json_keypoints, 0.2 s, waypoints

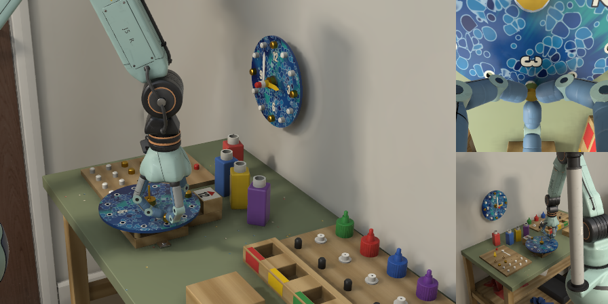R 355 -143 72, 1 0 -100, 87 -48 1, 10, tips 0 -14 133, 11 6 132, -10 6 133. Base. Camera -145 -1325 779, 43 81 -41, 88 -47 1
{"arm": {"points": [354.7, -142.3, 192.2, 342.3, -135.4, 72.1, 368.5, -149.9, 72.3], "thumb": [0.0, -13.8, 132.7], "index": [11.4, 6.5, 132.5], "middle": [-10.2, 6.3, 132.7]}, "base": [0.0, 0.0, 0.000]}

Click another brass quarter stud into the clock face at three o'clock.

{"arm": {"points": [353.8, -142.1, 189.6, 345.9, -137.6, 69.5, 363.4, -147.3, 69.7], "thumb": [0.0, 3.7, 118.7], "index": [-11.1, -6.5, 110.0], "middle": [11.7, -6.8, 111.2]}, "base": [-0.2, 0.0, 0.000]}
